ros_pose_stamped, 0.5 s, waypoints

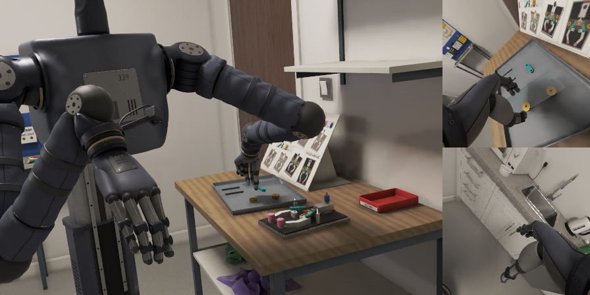R 469 -133 262, 0 0 -100, 100 0 0, 96, tips 15 -12 123, 21 106 124, 4 106 125, -13 107 122, -28 104 102. L -106 558 71, 0 0 -100, 91 -42 0, 47, tips 16 -15 124, 23 -77 126, 6 -77 126, -10 -43 56, -22 -42 51. Base. Camera 1059 -403 524, -79 57 -20, 60 80 -9
right_pose: {position: {x: 0.4692, y: -0.1332, z: 0.2623}, orientation: {x: 0.707, y: 0.707, z: 0.000, w: 0.000}}
right_gripper: {position: 0.0960}
right_thumb: {thumb_x: 0.0150, thumb_y: -0.0119, thumb_z: 0.1231}
right_index: {index_x: 0.0211, index_y: 0.1056, index_z: 0.1242}
right_middle: {middle_x: 0.0039, middle_y: 0.1062, middle_z: 0.1253}
right_ring: {ring_x: -0.0125, ring_y: 0.1067, ring_z: 0.1216}
right_little: {little_x: -0.0282, little_y: 0.1043, little_z: 0.1022}
left_pose: {position: {x: -0.1061, y: 0.5578, z: 0.0713}, orientation: {x: -0.843, y: -0.538, z: 0.002, w: 0.000}}
left_gripper: {position: 0.0467}
left_thumb: {thumb_x: 0.0156, thumb_y: -0.0154, thumb_z: 0.1242}
left_index: {index_x: 0.0234, index_y: -0.0771, index_z: 0.1256}
left_middle: {middle_x: 0.0059, middle_y: -0.0770, middle_z: 0.1256}
left_ring: {ring_x: -0.0098, ring_y: -0.0429, ring_z: 0.0561}
left_little: {little_x: -0.0220, little_y: -0.0417, little_z: 0.0511}
base: {forward: 0.0000, left: 0.0000, turn_left: 0.000}

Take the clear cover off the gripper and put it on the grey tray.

right_pose: {position: {x: 0.4692, y: -0.1335, z: 0.2622}, orientation: {x: 0.707, y: 0.707, z: 0.000, w: 0.000}}
left_pose: {position: {x: -0.1052, y: 0.5581, z: 0.0333}, orientation: {x: -0.838, y: -0.544, z: -0.021, w: 0.018}}
left_gripper: {position: 0.0321}
left_thumb: {thumb_x: 0.0162, thumb_y: -0.0356, thumb_z: 0.1207}
left_index: {index_x: 0.0227, index_y: -0.0667, index_z: 0.1234}
left_middle: {middle_x: 0.0063, middle_y: -0.0658, middle_z: 0.1224}
left_ring: {ring_x: -0.0099, ring_y: -0.0431, ring_z: 0.0560}
left_little: {little_x: -0.0217, little_y: -0.0417, little_z: 0.0511}
base: {forward: 0.0001, left: 0.0002, turn_left: 0.000}
